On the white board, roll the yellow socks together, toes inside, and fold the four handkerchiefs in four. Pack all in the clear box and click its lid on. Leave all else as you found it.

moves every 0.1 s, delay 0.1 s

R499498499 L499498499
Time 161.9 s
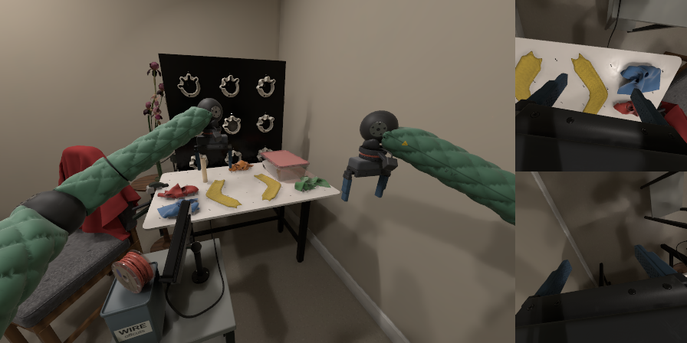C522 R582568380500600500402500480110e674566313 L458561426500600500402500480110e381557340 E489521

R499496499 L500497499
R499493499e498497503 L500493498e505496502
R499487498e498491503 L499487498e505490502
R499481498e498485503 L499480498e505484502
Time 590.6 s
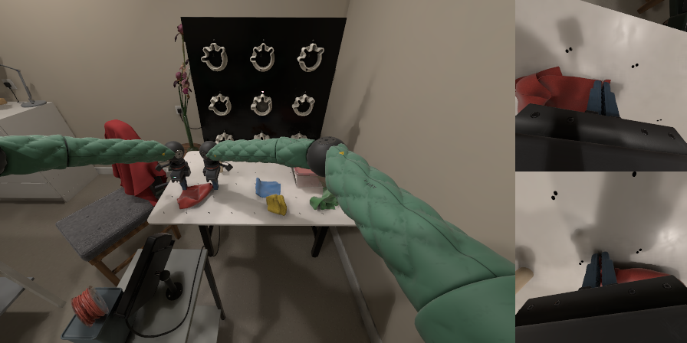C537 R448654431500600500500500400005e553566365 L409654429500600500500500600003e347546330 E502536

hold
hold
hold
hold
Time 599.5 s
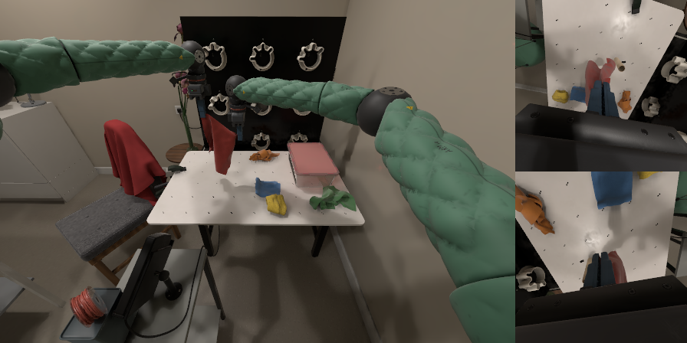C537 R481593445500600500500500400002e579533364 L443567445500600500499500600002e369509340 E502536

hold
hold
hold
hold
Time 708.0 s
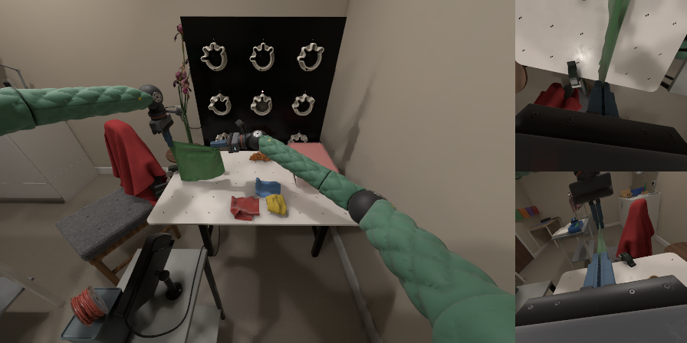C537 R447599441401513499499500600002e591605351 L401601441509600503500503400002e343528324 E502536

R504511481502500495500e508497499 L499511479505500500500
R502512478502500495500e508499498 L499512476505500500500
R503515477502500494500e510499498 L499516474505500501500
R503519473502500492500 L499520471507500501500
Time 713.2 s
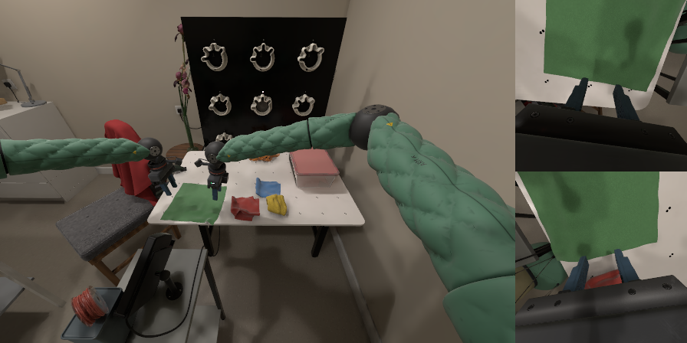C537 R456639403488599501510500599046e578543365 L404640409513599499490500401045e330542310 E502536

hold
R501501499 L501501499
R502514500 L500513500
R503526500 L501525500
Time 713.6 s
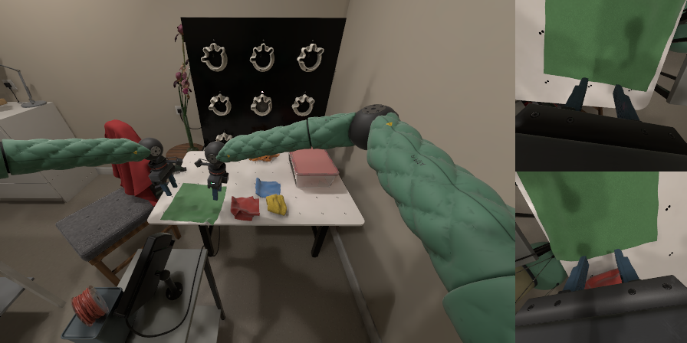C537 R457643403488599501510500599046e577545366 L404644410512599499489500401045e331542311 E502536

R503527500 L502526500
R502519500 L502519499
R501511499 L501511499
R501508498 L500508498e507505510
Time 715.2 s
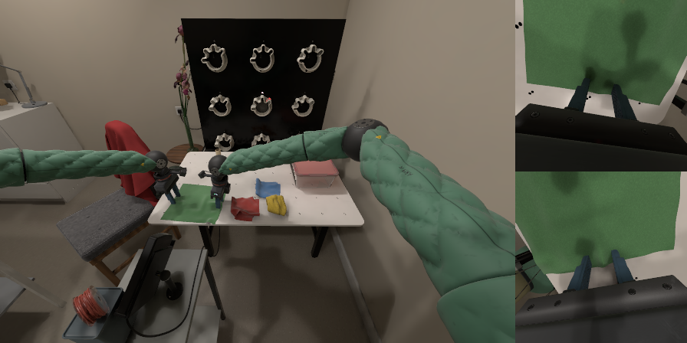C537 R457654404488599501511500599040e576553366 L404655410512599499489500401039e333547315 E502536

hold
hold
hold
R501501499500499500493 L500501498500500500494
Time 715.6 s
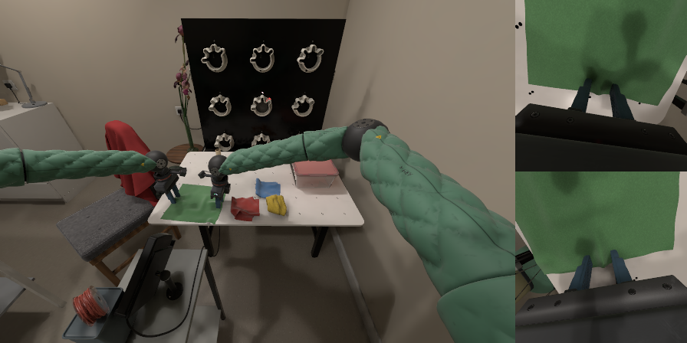C537 R457654404488599501511500599033e576553366 L404655410512599499489500401033e333547315 E502536

hold
hold
hold
R501500499500500500495 L501502498500500500494
hold
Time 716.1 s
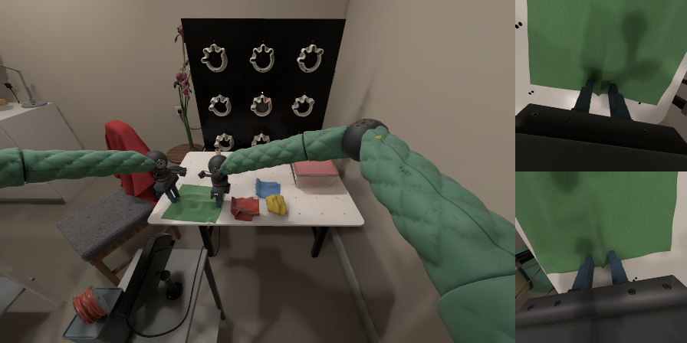C537 R457654404488599501510500600021e576553366 L404655410512599499489500401021e333547315 E502536

hold
hold
R500501498500500501494 L501501498500500500494
hold
hold
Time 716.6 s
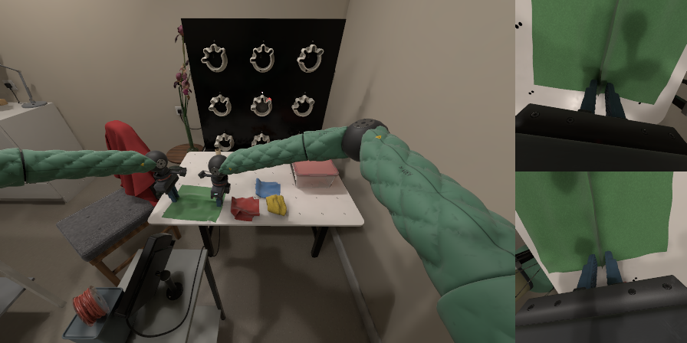C537 R457654404488599501510500600015e576553366 L404655410512599499489500401015e333547315 E502536

hold
R501501498500500500494 L501502498500500499495
hold
hold
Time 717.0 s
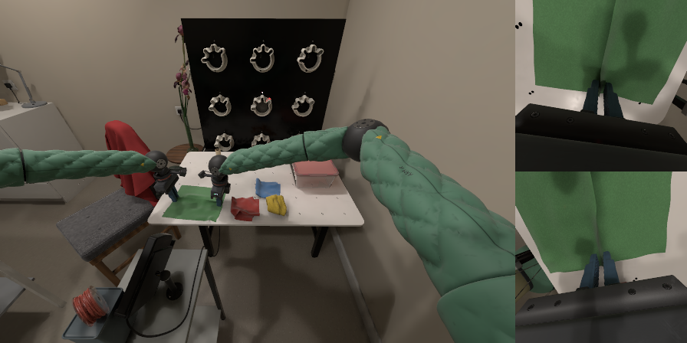C537 R457654404488599501510500600009e576553366 L404655410513599499489500401011e332547314 E502536

hold
R501501499500500500497 L501502498500500500497
hold
R501501498500500500503
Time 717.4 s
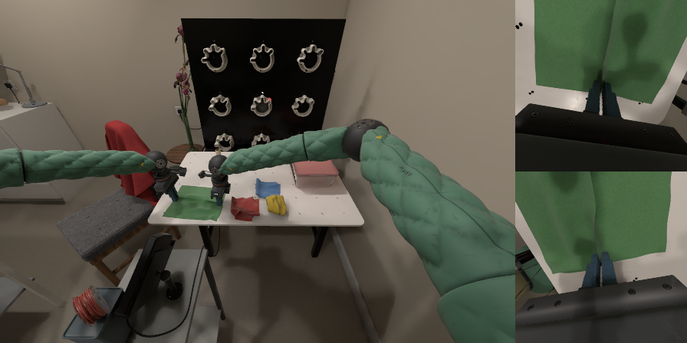C537 R457654404488599501510500600005e576553366 L404655410513599499489501401006e332547314 E502536

hold
R501501499500500500495 L500502498500500500497
hold
hold
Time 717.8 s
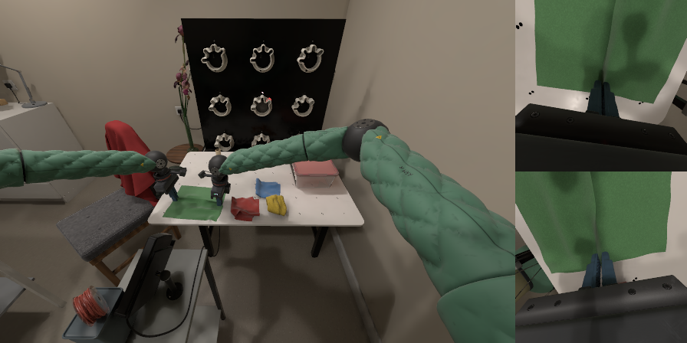C537 R457654404488599501510500600002e576553366 L404655410513599499489501401002e332547314 E502536

hold
R501500498 L501501498500500500497
R501499498 L501500498
hold
L501500498500499500504
hold
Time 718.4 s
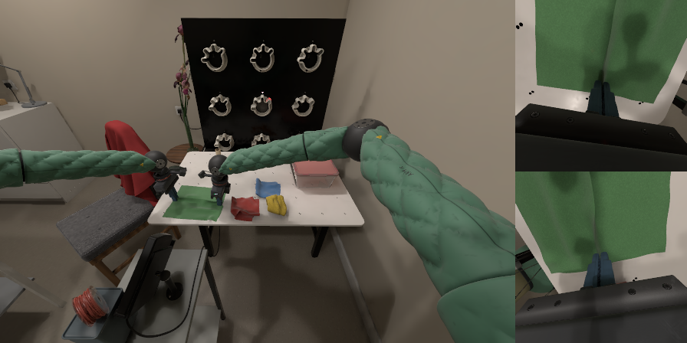C537 R457654404488599501510500600002e576553366 L404655410513599499490501401002e332547314 E502536

hold
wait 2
R500494499 L500495498
R501488500 L501489498
R501479501 L501479499
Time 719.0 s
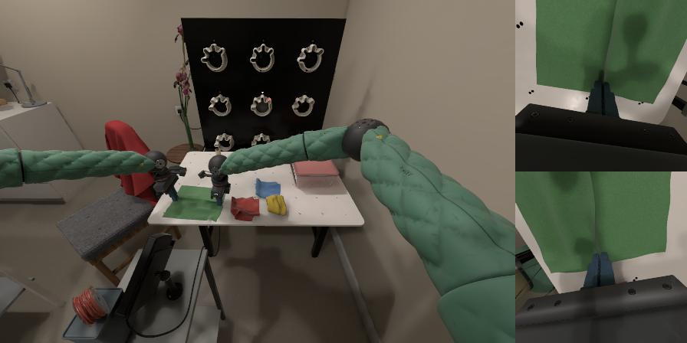C537 R457653403488599501510501600002e576552366 L404653410513599499490501401002e332547313 E502536

R501472502e497489500 L501472500e503499504
R501469502 L501469501e503491503
R502469503 L501469501
R502469505 L501468504
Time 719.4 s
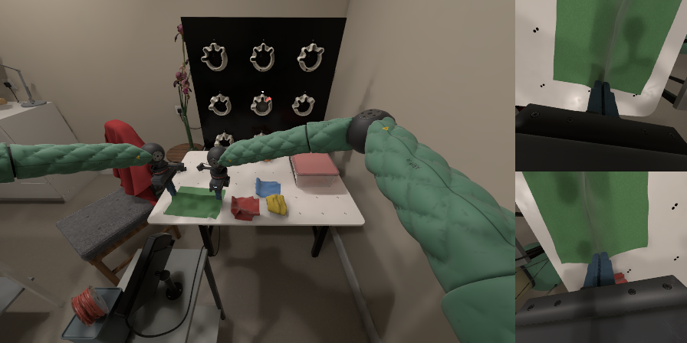C537 R457642404488599501510500600002e578544365 L404643410513599500490501401002e331542311 E502536

R502469507 L501468506
R502469509 L502469508
R502469511 L502469511
R502472513 L502472513e511491514
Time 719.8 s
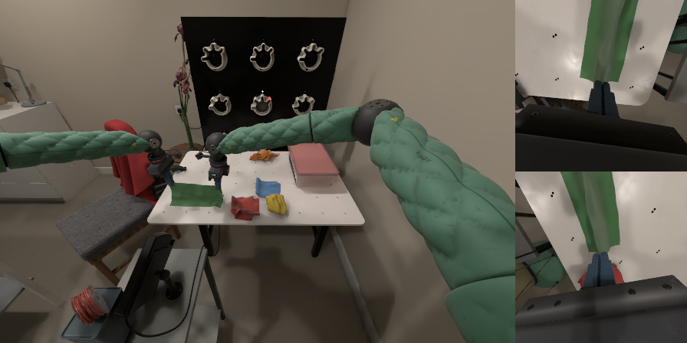C537 R457630408488599501510500600002e579538365 L404630413513599499490501401002e331538311 E502536

R502478515 L502478515
R503485519 L503484519
R504490524 L504490524
R504494528 L505493529500500501500
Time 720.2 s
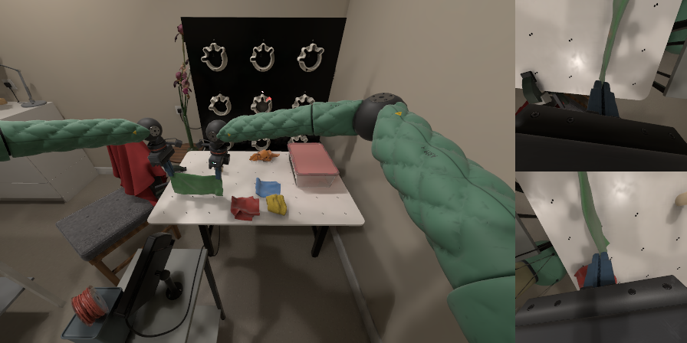C537 R458622417488599501510501600002e578537365 L405622422513599499490500401002e335536316 E502536

R504495529 L505494529
R504495525 L503495524
R503495517 L502496517
R501496508 L502496508
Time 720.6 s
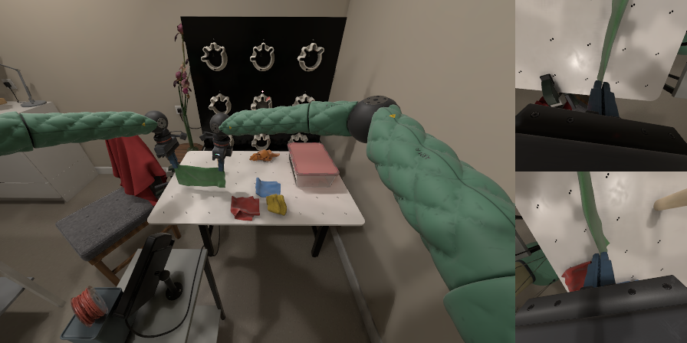C537 R459621427488599500510501600002e575538365 L406621432512599499490500401002e341535323 E502536

hold
hold
hold
hold
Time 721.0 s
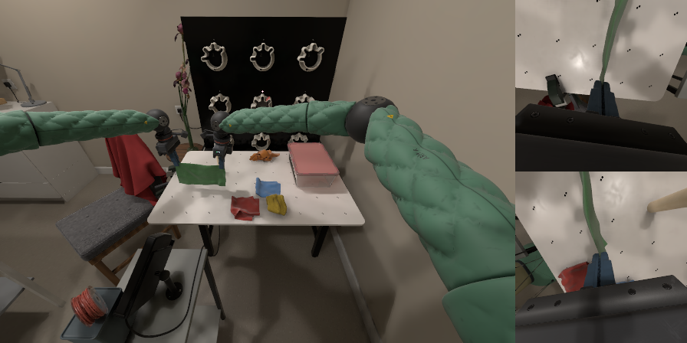C537 R459620428488599501510500600002e574538365 L406621433512599499490500401002e342535324 E502536

hold
R501499499
L501498499
hold
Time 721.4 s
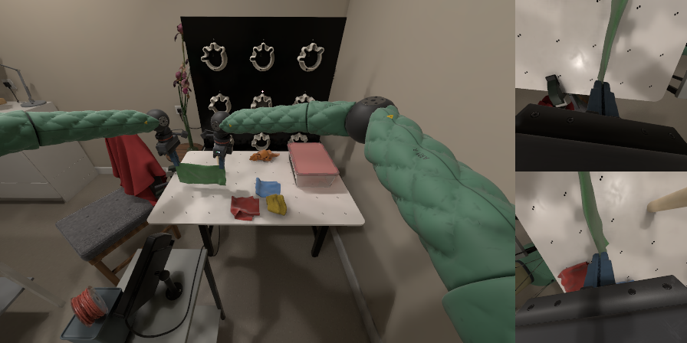C537 R459620428488599501510500600002e574539365 L406621433512599499490500401002e342535324 E502536

hold
hold
hold
hold
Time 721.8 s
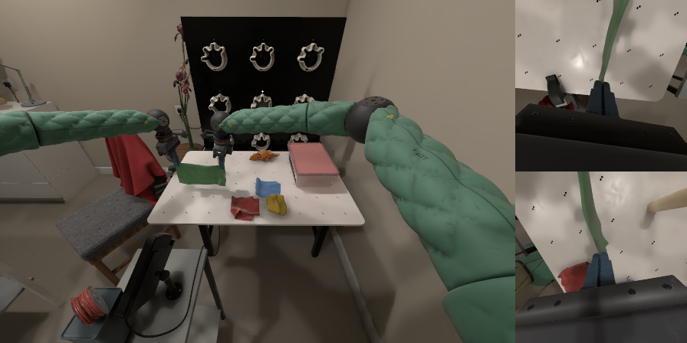C537 R459620428488599501510500600002e574539365 L406621433512599499490500401002e342535324 E502536

hold
R501502498502501500500 L501501498501500500500
R501505497 L501505498502500499500e504505505
R501509496503500500500 L500509497502500499500
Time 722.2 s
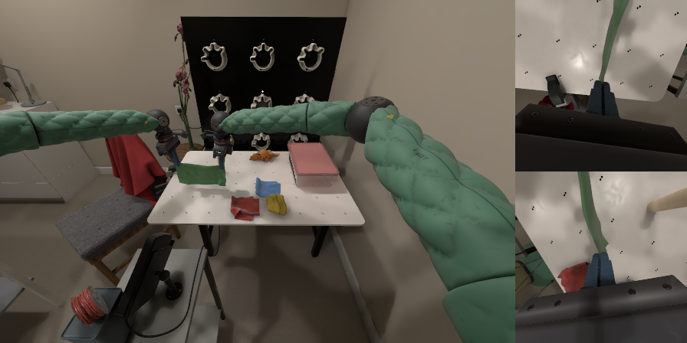C537 R459621428488599502510499599002e575539365 L406622433512599500490501401002e341536323 E502536

R500511495503500500500 L500511495503500500500
R500512491504500500500e494506501 L500512490504500500500
R499511487504500500500 L500511486505500500500
R499510481505500499500 L499510482505500499500
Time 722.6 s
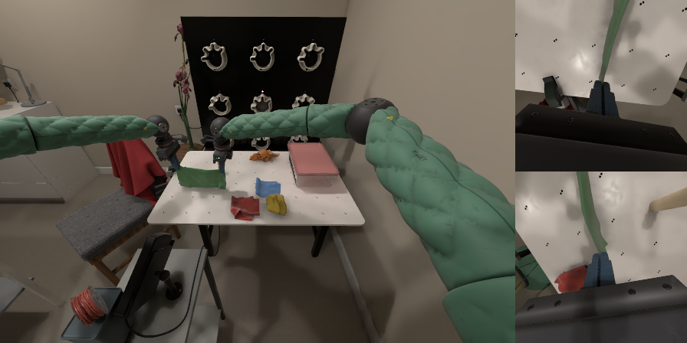C537 R459627425488599507510494599002e575538365 L406627430513599505490507401002e338537320 E502536

R499510478505500499500 L499510479505500499500
R499512477505500499500 L498512477505500499500
R499513478506500500500 L498513477505500500500
R499515479506500500500 L499515478506500500500e491509489
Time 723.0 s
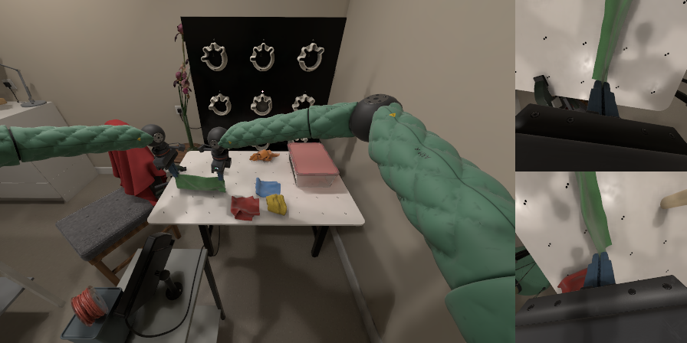C537 R458631417489599513510488599002e577537365 L405632423514598511490513401002e332540312 E502536

R499515479506500499500 L500515479506500499500e491507488
R498515479506500499500 L499515479506500499500
R498517478506500499500 L498516478506500499500
R499516479506500500500 L498516479506500499500
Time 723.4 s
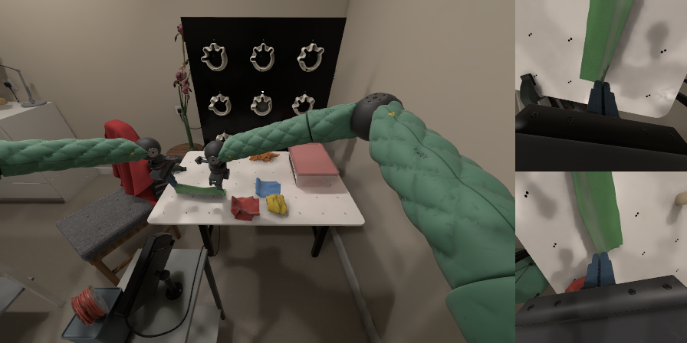C537 R457639408490597523510478597002e576536365 L404640414515597521490522403002e327543305 E502536

R499517480506500500500 L499517480506500499500
R499518481506500499500 L499518481506500500500
R499519482505500499500e487509502 L499519482505500500500
R500518484505500499500 L499518485505500499500
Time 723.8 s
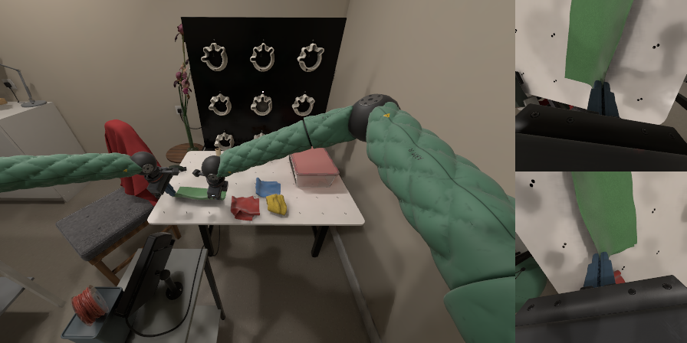C537 R457646402491595530510471595002e573538366 L404647407515595528490529405002e323547298 E502536

R500513489505500500500 L500512489505500499500
R500507493 L500506493
hold
hold
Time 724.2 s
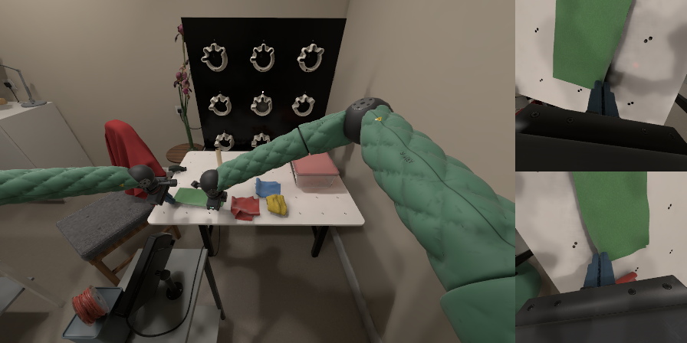C537 R457652398491593535510466594002e572539366 L404652404516593533491534407002e322549296 E502536

hold
hold
hold
R500498499
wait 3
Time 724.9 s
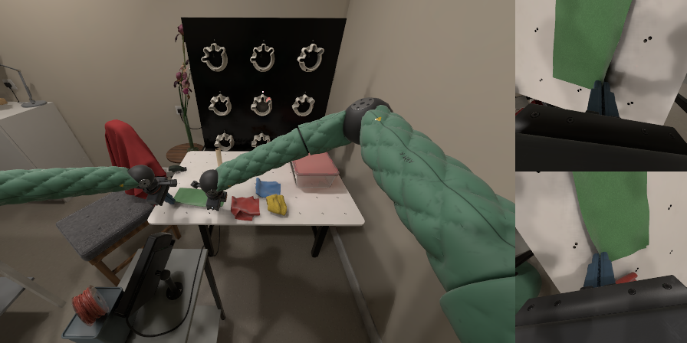C537 R456652398491593535510466594002e572539366 L403652404516593532491534406002e321549296 E502536

R501498495500500500516 L501498495500500500516
R500497491500500500534 L500497491500500501534
R499495488 L499495488
R499492488 L500492488
R500484491 L500484491
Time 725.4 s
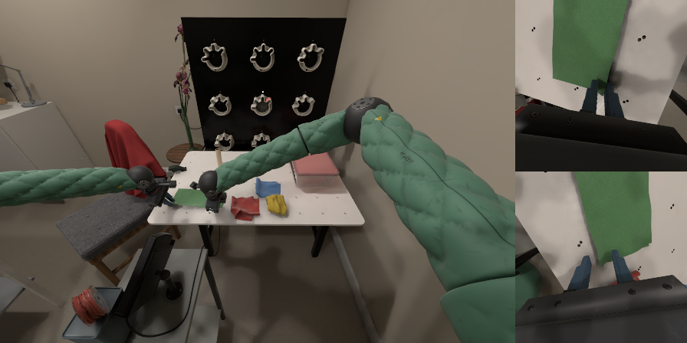C537 R456651395491593535510466594036e572538366 L403651400516593532490534406034e320549292 E502536

R501476495 L500475495e499494497
R501472498e499486498 L501471497e498492499
R501473499 L502473498e499493498
R501483499 L500484498e501497502
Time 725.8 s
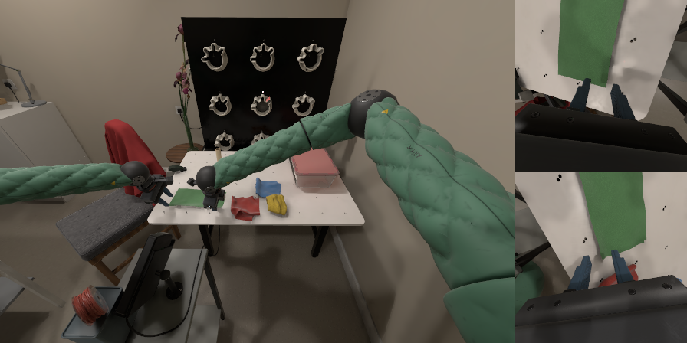C537 R456642394491593535510466594036e573531365 L403642399516593532490534407036e318546289 E502536

R501493499 L500493499
hold
hold
hold
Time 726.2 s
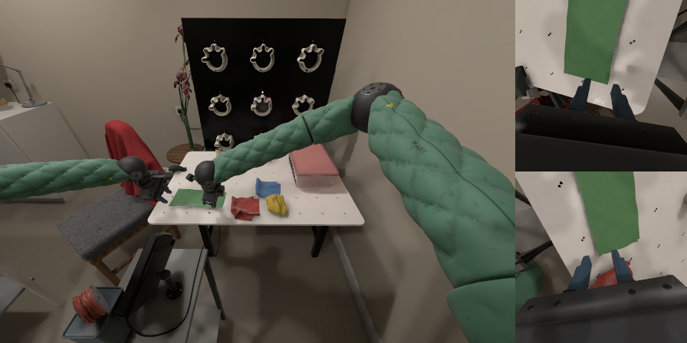C537 R456639394491593535510466594036e574531365 L403640399516593532490534406036e318546289 E502536

hold
R501498498
R501498498
hold
